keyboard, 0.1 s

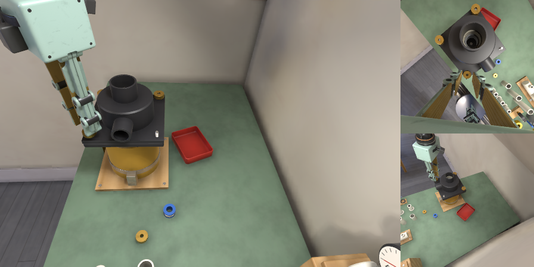R -213 334 362, 2 100 3, 76 0 -65, 35. Camera 581, 7 70 71, 100 -9 0

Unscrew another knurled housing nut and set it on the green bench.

> f3 i1 e9 j1
